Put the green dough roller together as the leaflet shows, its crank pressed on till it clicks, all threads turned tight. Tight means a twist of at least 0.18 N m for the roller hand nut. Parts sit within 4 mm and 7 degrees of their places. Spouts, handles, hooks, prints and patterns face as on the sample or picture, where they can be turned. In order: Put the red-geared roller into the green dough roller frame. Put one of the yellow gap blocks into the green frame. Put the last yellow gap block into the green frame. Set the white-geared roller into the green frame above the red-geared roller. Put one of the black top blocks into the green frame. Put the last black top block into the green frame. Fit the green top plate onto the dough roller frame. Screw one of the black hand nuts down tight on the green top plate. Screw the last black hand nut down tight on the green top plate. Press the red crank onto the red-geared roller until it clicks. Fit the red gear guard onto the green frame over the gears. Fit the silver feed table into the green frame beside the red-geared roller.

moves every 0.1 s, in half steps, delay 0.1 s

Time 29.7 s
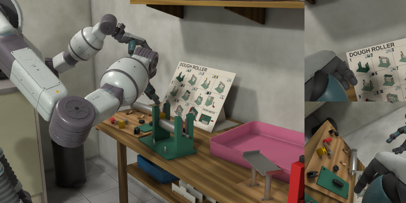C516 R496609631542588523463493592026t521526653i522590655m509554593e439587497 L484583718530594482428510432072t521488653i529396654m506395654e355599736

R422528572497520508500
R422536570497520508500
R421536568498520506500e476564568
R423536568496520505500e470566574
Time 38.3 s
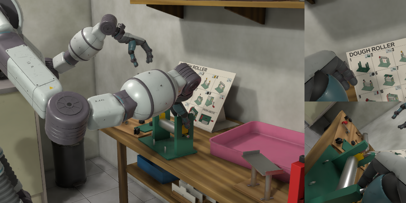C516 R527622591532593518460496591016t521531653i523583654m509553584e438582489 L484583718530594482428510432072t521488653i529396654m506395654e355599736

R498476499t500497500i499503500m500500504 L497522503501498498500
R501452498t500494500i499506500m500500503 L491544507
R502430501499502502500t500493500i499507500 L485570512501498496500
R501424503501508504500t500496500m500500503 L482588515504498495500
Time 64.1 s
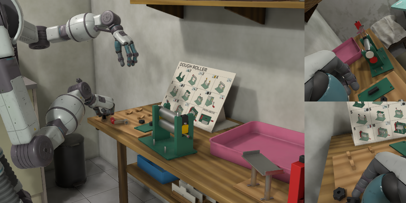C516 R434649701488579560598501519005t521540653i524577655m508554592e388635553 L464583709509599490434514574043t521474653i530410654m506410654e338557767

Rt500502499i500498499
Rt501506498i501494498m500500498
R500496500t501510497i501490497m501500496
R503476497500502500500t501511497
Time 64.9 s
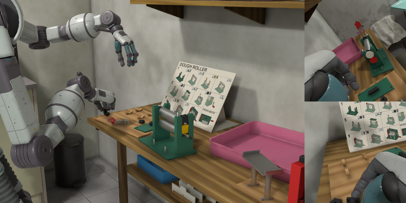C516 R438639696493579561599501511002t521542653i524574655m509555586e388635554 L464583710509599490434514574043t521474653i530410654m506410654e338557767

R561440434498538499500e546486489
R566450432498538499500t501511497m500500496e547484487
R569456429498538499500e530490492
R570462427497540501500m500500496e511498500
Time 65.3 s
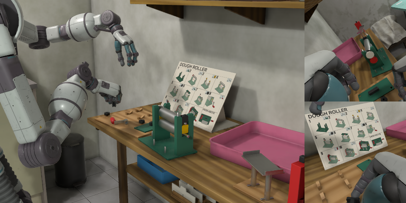C516 R451626683509579561599500485002t521542653i524574655m509555582e396632551 L464583709509599490434514574043t521474653i530410654m506410654e338557766

R570462427498540499500e504500508
R570460427498540499500e505498510
R571464425498540499500e508498513
R573462426500540500500e513496517
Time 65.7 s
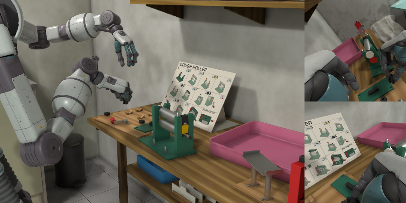C516 R466618667525579556591501458002t521542653i524574655m509555579e398632551 L464583709509599490434514574043t521474653i530410654m506410654e338557767

R573464426498540499500e519496519
R574462428498538499500e524492523
R574462428498540499500e527490524
R574464428498540499500e530488523
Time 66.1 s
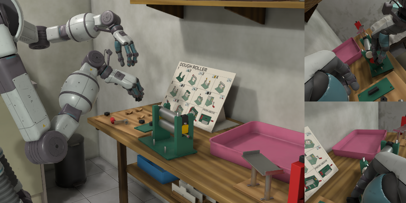C516 R483609649541579546574501433002t521542653i524574655m509555579e402631555 L464583709509599490434514574043t521474653i530410654m506410654e338557767

R574470428498540499500e533486522
R574478426497540501500e532486518
R572486428497538501500e533488516
R561492441498532499500e526490509
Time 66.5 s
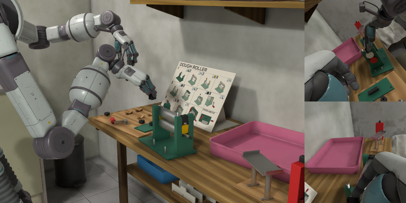C516 R497604636550579534556501417002t521542653i524574655m509555579e407629558 L464583709509599490434514574043t521474653i530410654m506410654e338557766

R545498456498522499500
R525496477499512497500
R507500492500506500500
hold
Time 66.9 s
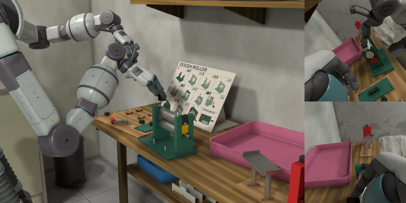C516 R505603627555579527544500410002t521542653i524574655m509555579e411627560 L464583709509599490434514574043t521474653i530410654m506410654e338557767

hold
R499508502500504500500
R497516503500510500500
R495520502500510500500
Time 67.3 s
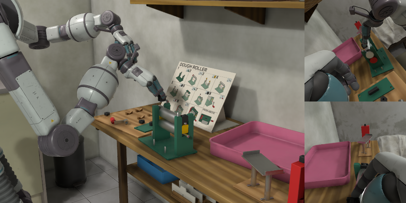C516 R505604628555579526542501409002t521542653i524574655m509555579e411627561 L464583709509599490434514574043t521474653i530410654m506410654e338557767

R497522503502506501500t502511497m500501500
R500522500
R500524500500502500500
R500524500e493504489
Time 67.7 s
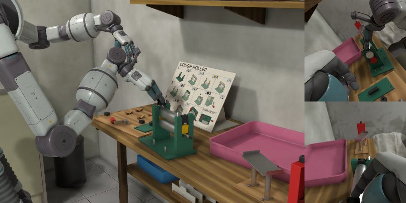C516 R504609628556579524538502407002t521542653i524574655m509556579e408628562 L464583710509599490434514574043t521474653i530410654m506410654e338557767

R500522500
R500514500
R500504500
hold
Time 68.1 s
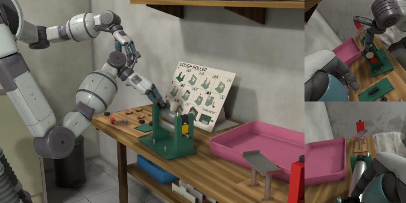C516 R504612628556579524537501407003t522542653i524575655m509556579e406629561 L464583709509599490434514574043t521474653i530410654m506410654e338557767

hold
hold
Rt501506498i500494498
R500498500t499500500i500499500
R498496499t500499500i500501500
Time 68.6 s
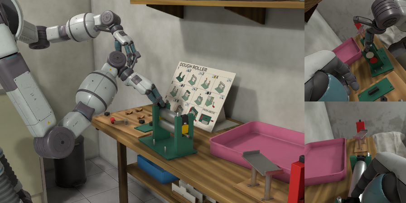C516 R504612628556579524537501407003t521542653i524575655m509556579e406629561 L464583709509599490434514574043t521474653i530410654m506410654e338557767

hold
Rt500499500i500501500
Ri500501500
Rt501495500i500505500m500500501
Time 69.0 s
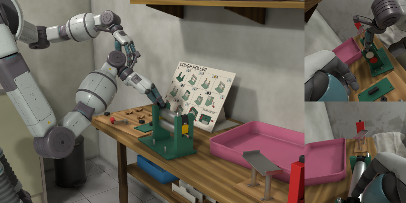C516 R504612628556579524537501407006t521540653i524576655m509556579e406629561 L464583709509599490434514574043t521474653i530410654m506410654e338557767

Rt500493500i499507500m500501504
Rt500494500i499505500m500500506
Rt500497500m500500507
R499496497t501500500m500500505 L503504499
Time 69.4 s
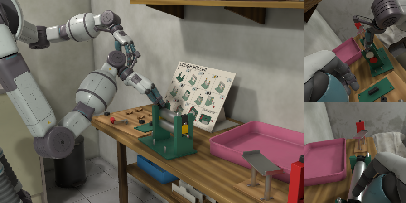C516 R504612628556579524537501407015t521534653i523583655m509556582e406629561 L464583709509599490434514574043t521474653i530410654m506410654e338557767

R494478494500498500500t500497500i499503500m500497506 L512518489
R489460483497496501500t500494500i499506499m500498505 L525536477
R492460461492486504500t500490500i499509499m500499505 L542558464
R499468442487476506500t500489500i499511500 L554572455
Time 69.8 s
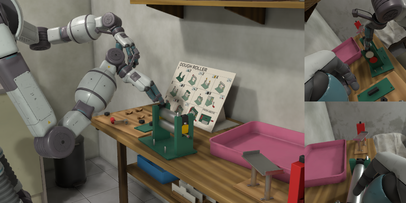C516 R502608626556579524539501408018t521531653i523585655m509553590e407629560 L466587707509599490434514574043t521474653i530410654m506410654e341559765

R506480428485468507500e497500429 L558578450
R508484422485466507500t500495500e475508445 L556578450
R506488422484466509500e468508446 L555578451
R506488424483466507500e487496428 L555580451
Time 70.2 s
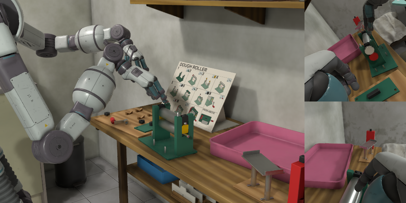C516 R503603611545585527559494420034t521520653i522596655m509554592e405629545 L479604696508599490434513574043t521474653i530410654m506410654e355571757

R507486424483464507500 L557576452
R509492420482464509500 L558582450
R509488420485466507500e514466386 L558576450
R508490422485466507500e515454378 L553574453
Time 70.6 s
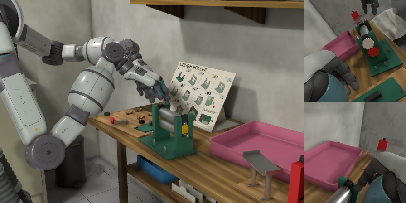C516 R503601597534591525576489436035t521520653i522596655m509554592e406626531 L489619688509599489434514574043t521474653i530410654m506410654e363577750

R507490424484464509500e509452384 L543562462
R507486424484464509500e502452397 L530542474
R507488424484466509500e496450401 L515524488
R506490424484466509500
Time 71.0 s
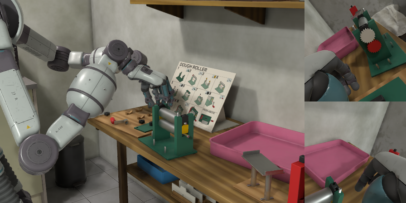C516 R505599581522595521590488459035t521520653i522596655m509554592e408617507 L499631679509599490434514574043t521474653i530410654m506410654e372583741

R507490426484464509500
R507490426484464509500
R507490424485466507500
R507488424485466507500
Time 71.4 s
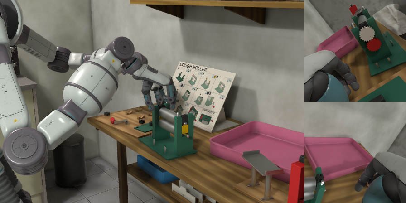C516 R506597565511598514598491485035t521520653i522596655m509554592e407605488 L499633679509599490434514574043t521474653i530410654m506410654e372584741

R507490426484466509500
R507490431485466507500
R505492443487472506500
R504494457492482506500
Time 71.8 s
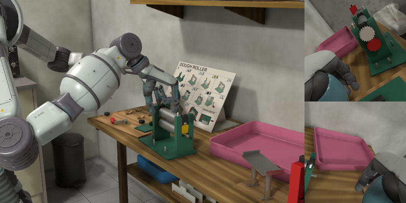C516 R507594547502600503599497513035t521520653i522596655m509554592e404591471 L499632679509599490434514574043t521474653i530410654m506410654e372584741

R503496478495490502500
L502500501
R500500500500500500500
hold
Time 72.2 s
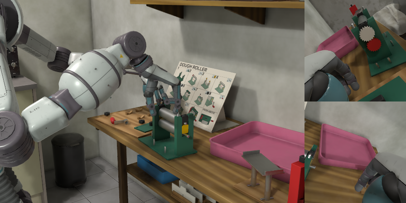C516 R507594543500600500598500520035t521520653i522596655m509554592e403588469 L499632679509599490434514574043t521474653i530410654m506410654e372584741

L499502497t500498500i500501500m500502500
L495520485t500495500i500504500m500505500
L492540474t500495500
L493552472t500495500i500504500m500505500
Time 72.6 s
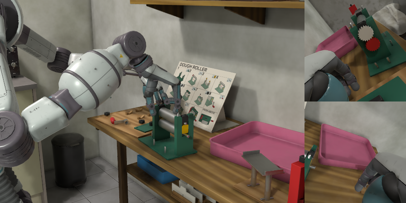C516 R507594543500600500598500520035t521520653i522596655m509554592e403589469 L499635677509599490434514574038t522471653i530413654m506413654e372584740

L495550477t500496500i500504500m500505500
L497548484t500496500i500504500m500505500
L501540492t500496500i500504500m500505500
L501526498t500496500i500505500m500505500
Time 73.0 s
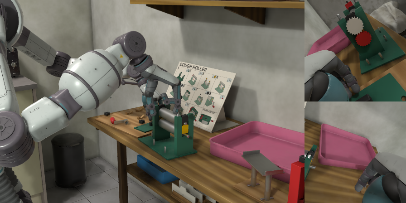C516 R507594543500600500598500520035t521520653i522596655m509554592e403589469 L498645673509599490434514574027t522466653i530417654m506419654e371589737

Lt500496500i500505500m500505500
L500500500t499496500i500505500m500505500
Lt499496500i500505500m500505500
Lt500496500i500505500m500505500
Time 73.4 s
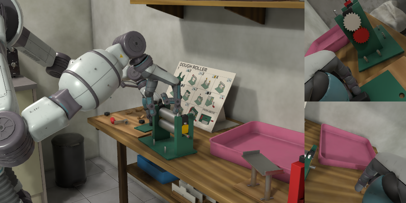C516 R507594543500600500598500520035t521520653i522596655m509554592e403589469 L498647672509599490434514574016t521461653i530424655m506425655e371591735

Lt500496500i500505500m500501500
Lt500501500i500505500m500499500
Lt501492498i500504499m500503499
Lt501485495i500508496m501507497
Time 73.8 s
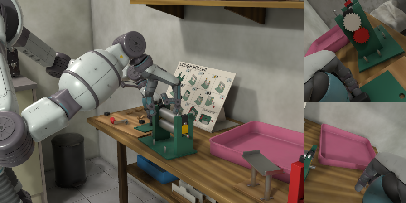C516 R507594543500600500598500520035t521520653i522596655m509554592e403589469 L498647672509599490434514574014t521461654i530427655m506426655e371590735

Lt502477493i500512495m501508497
L500496500
L501474498t502479493m500508497e502486511
L501446496500494500500i499513495
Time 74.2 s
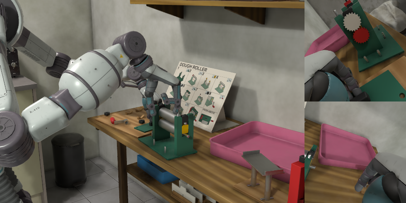C516 R507594543500600500598500520035t521520653i522596655m509554592e403589469 L498647673509599490434514574011t522458653i531427654m506427655e371591735

L505416491500482500500
L504404482500470500500
L505396479500464500500
L506398477500462500500
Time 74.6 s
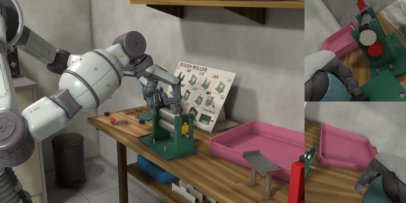C516 R507594543500600500598500520035t521520653i522596655m509554592e403589469 L499628670511599492421513560011t522458653i530427654m506427655e372585740

L508400477500462500500
L509402475500460500500
L511408470500460500500
L512422460500460500500
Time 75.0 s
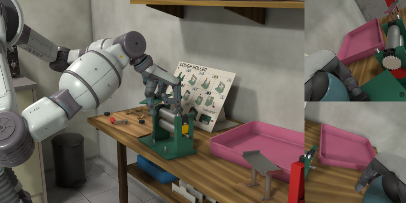C516 R507594543500600500598500520035t521520653i522596655m509554592e403589469 L501608665512599495408513536011t522458653i530427654m506427655e376583738

L518436449500462500500
L522450436500462500500
L527470423500460500500
L531484411502460501500e577514414
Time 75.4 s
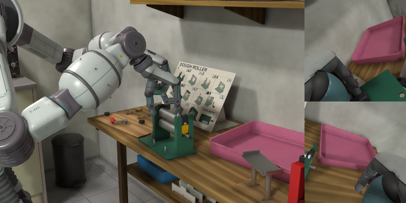C516 R507594543500600500598500520035t521520653i522596655m509554592e403589469 L505598655513599498402513512010t522458653i530428654m506427655e385584731

L534492404502462501500e580510405
L535494400503462499500e579506396
L533498399502460501500e575504388
L533498399502460501500e571498381
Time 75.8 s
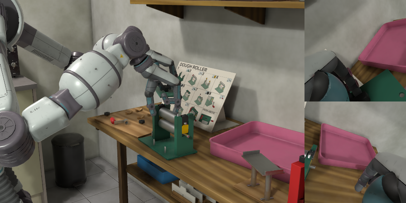C516 R507594543500600500598500520035t521520653i522596655m509554592e404589469 L512596634513599502403513480011t522458653i530428654m506427655e404587706

L535502400502462501500e566494379
L534506404502464501500e559490381
L526508420500470500500e545488401
L518506443501478498500e535480436
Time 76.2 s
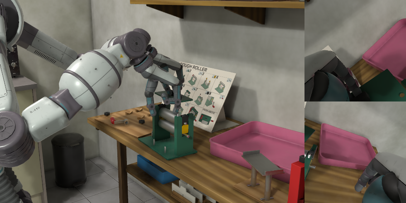C516 R507594543500600500598500520035t521520653i522596655m509554592e404589469 L519596615512599505411513456010t522458653i530428654m506427655e416585683

L508504471e521482471
L501500490502496501500
hold
hold
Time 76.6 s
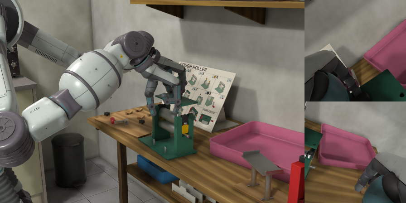C516 R507594543500600500598500520035t521520653i522596655m509554592e404589469 L520597611512599507414514451010t522458653i530428654m506427655e419583679

hold
hold
hold
L500500500
hold
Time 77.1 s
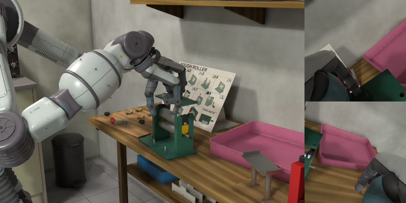C516 R507594543500600500598500520035t521520653i522596655m509554592e403589469 L520597611512599507414513451010t522458653i530428654m506427655e419583679

hold
hold
hold
L497500497e502494507
L493504495499502502500e504488512
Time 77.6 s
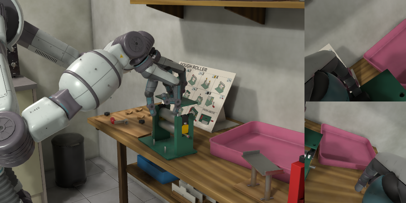C516 R507594543500600500598500520035t521520653i522596655m509554592e403589469 L520598611512599507414513451010t522458653i530428654m506427655e419583679

L492506497e505486515
L492506497e506486513
L493506495501500503500e507484511
L493504495e507482509
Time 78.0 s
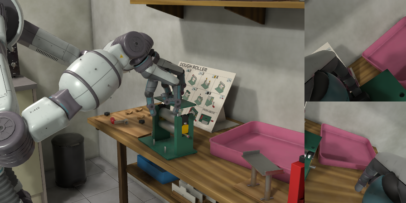C516 R507594543500600500598500520035t521520653i522596655m509554592e403589469 L519599610510599507413512452010t522458653i530428654m506427655e420580682

L493506495e507484511
L493508495499500502500e507486511
L493506495
L494504498501500503500
